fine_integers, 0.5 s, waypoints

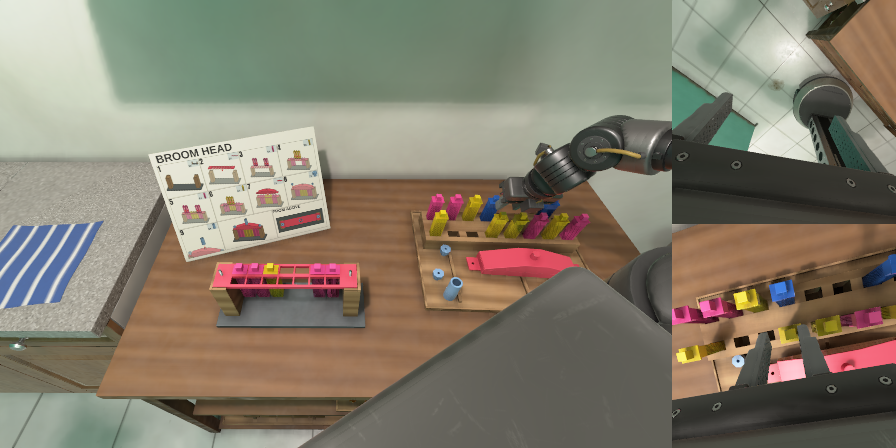R 378 -685 177, 36 -22 -91, -53 -85 0, 31. L 419 473 428, 0 0 -100, 0 -100 0, 110. Base. Head -30 50. Camera 116 -39 757, 56 -32 -77, -50 -87 0
37786,-68532,17739,28418,-8155,6259,3094,41892,47278,42803,31406,0,3,11000,0,0,0,-5229,8721

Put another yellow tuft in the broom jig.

37649,-69174,16558,28358,-8188,6310,3094,41954,47315,42767,31408,1,-3,11000,0,-3,-3,-5221,8719
